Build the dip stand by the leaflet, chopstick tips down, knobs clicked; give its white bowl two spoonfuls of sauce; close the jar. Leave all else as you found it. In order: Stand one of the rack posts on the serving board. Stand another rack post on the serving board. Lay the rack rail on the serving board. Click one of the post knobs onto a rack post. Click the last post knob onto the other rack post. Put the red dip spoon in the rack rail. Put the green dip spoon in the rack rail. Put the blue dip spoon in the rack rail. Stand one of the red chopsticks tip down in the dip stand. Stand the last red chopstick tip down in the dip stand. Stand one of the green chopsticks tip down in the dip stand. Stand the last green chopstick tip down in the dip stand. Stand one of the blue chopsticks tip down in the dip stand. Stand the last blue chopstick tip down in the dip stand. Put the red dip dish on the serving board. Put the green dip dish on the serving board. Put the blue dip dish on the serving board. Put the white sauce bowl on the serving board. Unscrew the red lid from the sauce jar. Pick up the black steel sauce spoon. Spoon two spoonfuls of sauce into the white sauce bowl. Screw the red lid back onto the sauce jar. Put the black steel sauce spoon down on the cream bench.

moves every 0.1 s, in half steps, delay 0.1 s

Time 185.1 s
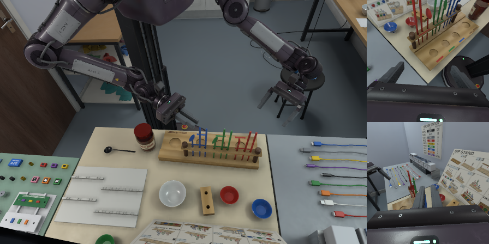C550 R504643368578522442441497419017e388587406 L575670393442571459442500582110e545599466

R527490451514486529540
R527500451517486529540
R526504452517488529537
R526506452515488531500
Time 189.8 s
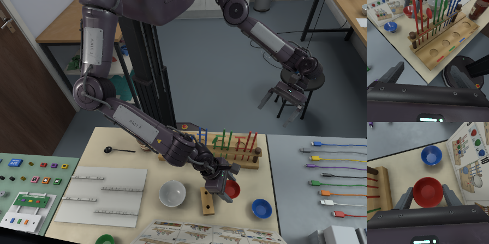C550 R530687328548587485471500404067e432601369 L576670393442571459442500582110e545599466

R499390503
R501392504
R504392509e494470473
R508394519500502500500
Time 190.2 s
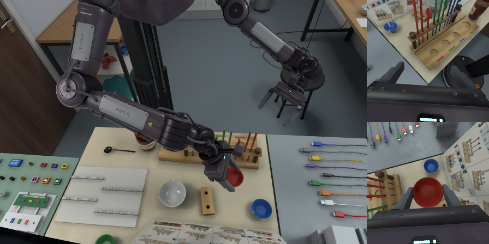C550 R531663329548586485470500405067e426594365 L576670393442571459442500582110e545599466

R512400536
R517410554500502500500
R524428573501504502500
R531446587501504502500
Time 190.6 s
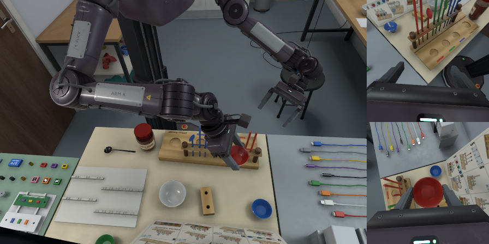C550 R533643337547586483468499405067e425590361 L576670393442571459442500582110e545599466

R536466598500504500500
R537484603502504499500e553522503
R537500603502506499500e554518502
R535514599e555526514
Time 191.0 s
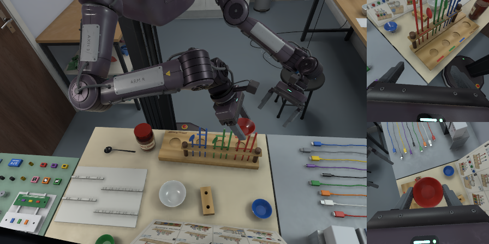C550 R541637358547587482465500406067e435594361 L576670393442571459442500582110e545599466

R531532594500504500500
R529552587500504500500
R521574568
R512590547500502500500
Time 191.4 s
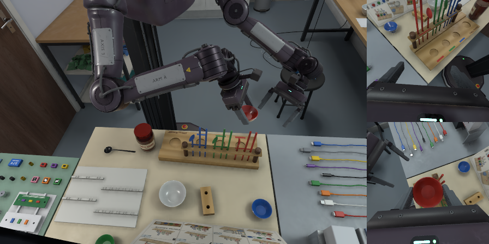C550 R548646378546587481462500408067e444601366 L576670393442571459442500582110e545599466

R505600526
R499604510501502497500
R497606499
R499604498
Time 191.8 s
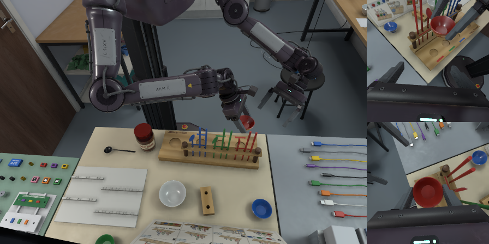C550 R550669383545587480460500408067e442602367 L576670393442571459442500582110e545599466

R499598498499500498500e522508507
R499588498e527512511
R499570498e522512514
R499548498e518512512
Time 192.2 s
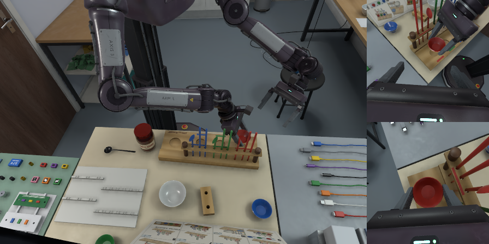C550 R550690382545587480460500408067e446603369 L576670393442571459442500582110e545599466

R497530499e514508510
R498518501
R498508501
hold
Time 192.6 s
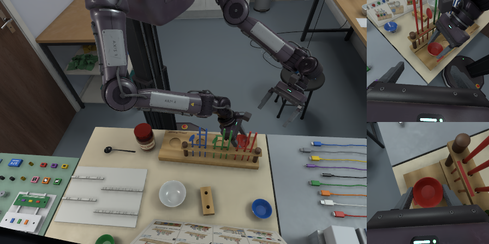C550 R550696382546587480460500408067e448605371 L576670393442571459442500582110e545599466

hold
R501500502498502501500
R501502502
R501506502
R500510500
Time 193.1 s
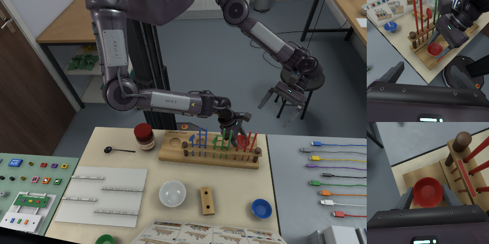C550 R550697382545587479459499409067e449606371 L576670393442571459442500582110e545599466

R498512501
R498510501
R498506504
R499502503
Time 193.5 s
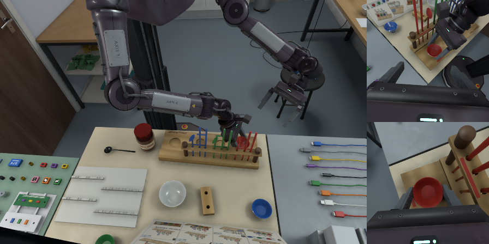C550 R550700382545587479459499409067e449606372 L576670393442571459442500582110e545599466

hold
hold
R499502503498498501511
hold
hold
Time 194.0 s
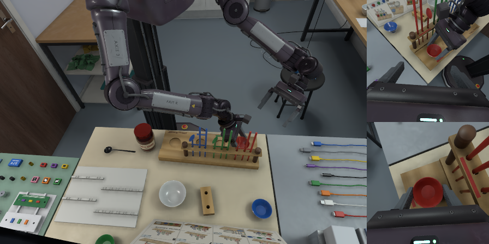C550 R550700382545587479459499409067e450606372 L576670393442571459442500582110e545599466

R499502503500500500500
hold
hold
hold
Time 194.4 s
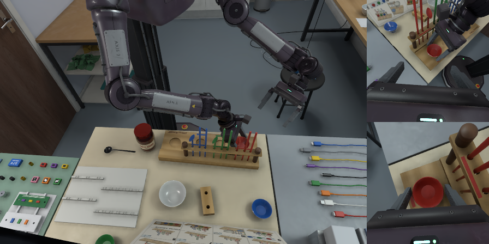C550 R550700382545587479460499409078e450606372 L576670393442571459442500582110e545599466

hold
R490482507
R482464509
R476452511
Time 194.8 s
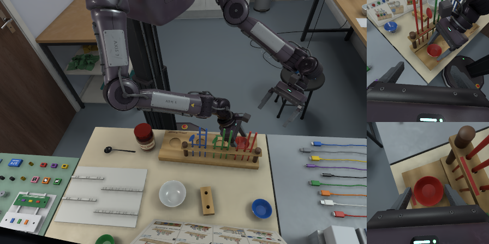C550 R549697383545587479460499409078e449606372 L576670393442571459442500582110e545599466

R474444512500500500512
R482430509e477482479
R493414504e482482481
R499406503e484486487
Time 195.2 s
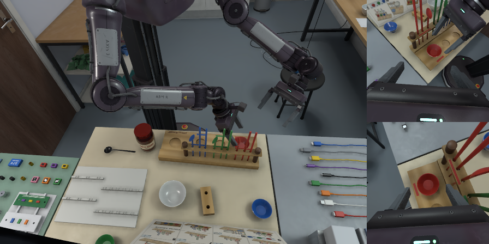C550 R544684384545587479460499409089e442602368 L576670393442571459442500582110e545599466

R501402504
R501400504
R501402504
R501408504e513528530
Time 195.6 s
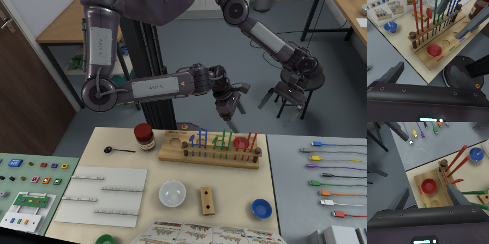C550 R545662384546586479460499408090e438600366 L576670393442571459442500582110e545599466

R499416503e526540543
R498438501e531540547
R498462501e531532539
R501482502e523518523
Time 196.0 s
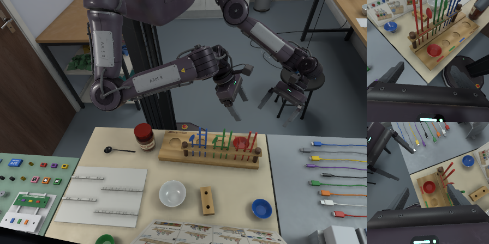C550 R544646384546586479460499408090e440607374 L576670393442571459442500582110e545599466

R499494503e514506510
hold
hold
hold
R501498497500502500500
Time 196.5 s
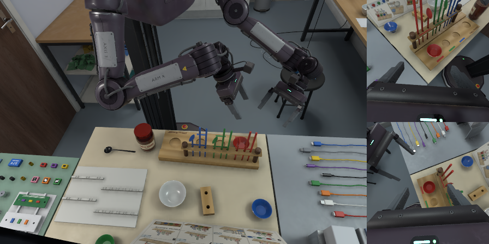C550 R544645384545587479460499409090e442609377 L576670393442571459442500582110e545599466

R503494483501508497500
R506492462499516496500e497504507
R506488441500526493500e494508513
R500486421502534492500e492506513
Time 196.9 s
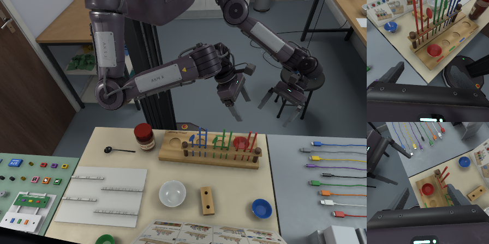C550 R545644380545586476454500411090e442609377 L576670393442571459442500582110e545599466

R490484398499540491500e487504516
R477484378499548491500e484506515
R456486361500556493500e482506517
R432488346500562493500e481504518
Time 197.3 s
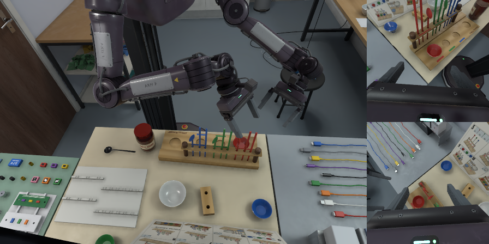C550 R544641358541583463429504429090e439611381 L576670393442571459442500582110e545599466

R403494343499566496500e475504517
R371500346501570497500e472504519
R344504356502572499500e470500520
R321508371501572502500e469498518
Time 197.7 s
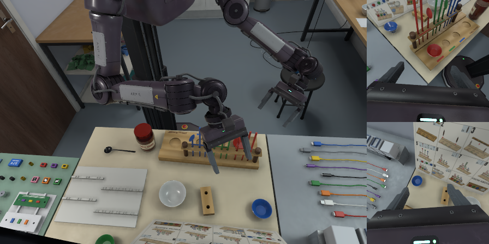C550 R523641323522583449404507472090e433613387 L576670393442571459442500582110e545599466

R303510395502572503500e468498517
R294510421503570505500e468496517
R295508444503564505500
R305508466505560504500
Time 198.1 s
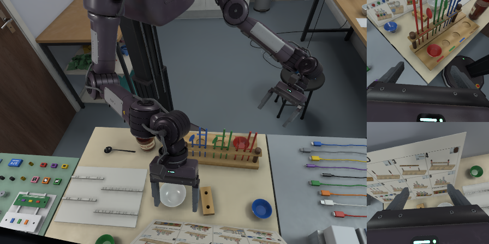C550 R481644299491585448403505525090e427614394 L575670393442571459442500582110e545599466

R321504484505554504500
R346502499503546505500
R373500507502538503500
R402498512501530502500
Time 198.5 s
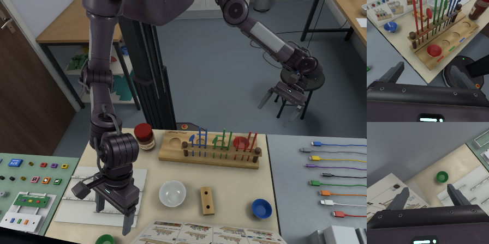C550 R442646294470587460421501561090e422613398 L575670393442571459442500582110e545599466

R437498510501520502500
R469498508501510502500
R491498504
hold
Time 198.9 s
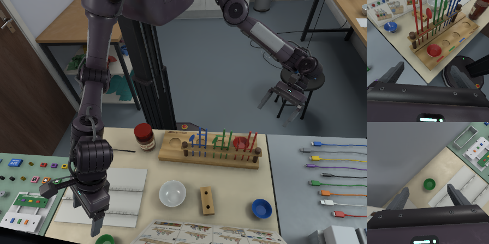C550 R427646295464587466431500573090e420613400 L575670393442571459442500582110e545599466

hold
hold
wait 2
R501496504
hold
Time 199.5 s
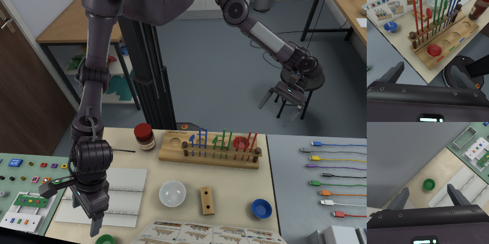C550 R427646295464587466432500573090e420612399 L576670393442571459442500582110e545599466

hold
R499514506
R499536506
R499558503
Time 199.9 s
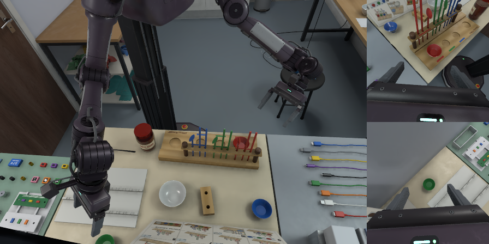C550 R427648296464587466432500573090e419612400 L576670393442571459442500582110e545599466

R498572501
R499584503
R499590503
R499592503
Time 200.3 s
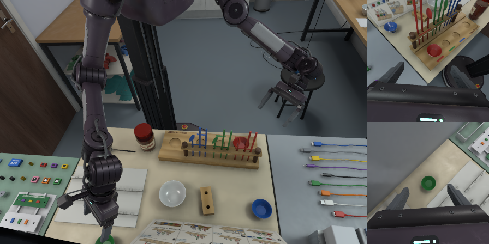C550 R427666296463587466432499573090e416611400 L576670393442571459442500582110e545599466

R501588502
R497580499
R491570497e508496473
R490550492e509496475
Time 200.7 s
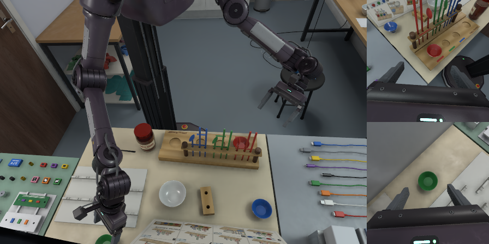C550 R426685295463587466432499573090e417610396 L576670393442571459442500582110e545599466

R490528492
R494512499
hold
hold
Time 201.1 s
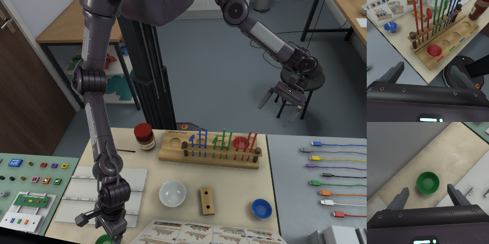C550 R425691293463587466432500573090e419610393 L576670393442571459442500582110e545599466

R499496503
R498500501
R492514496
R486530490
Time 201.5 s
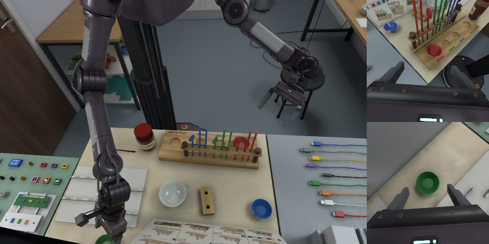C550 R424692293464587466432500573090e419610393 L576670393442571459442500582110e545599466

R483540485
R482542483
R485532488
R489518495497500499500
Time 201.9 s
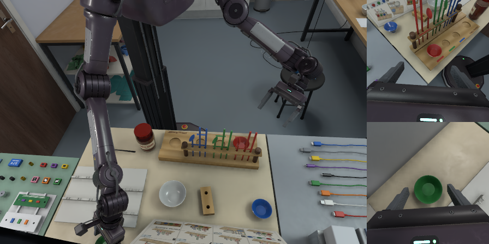C550 R421701289463587466432500573090e423609387 L576670393442571459442500582110e545599466

R496508501
hold
R499496503500500500500
R499496503500500500474
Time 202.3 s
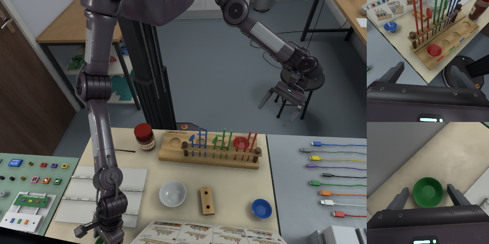C550 R420703289464586465432500573090e425609385 L576670393442571459442500582110e545599466

hold
hold
hold
hold
R499498503500500500495
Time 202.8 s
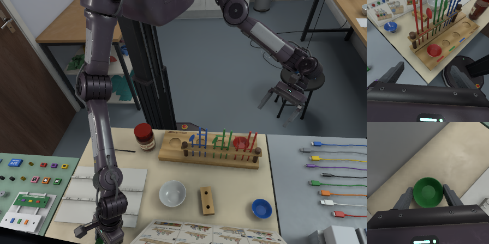C550 R420703289464587466432500573067e425609385 L576670393442571459442500582110e545599466

hold
hold
R499478503
R501454504
R503428508500498500500
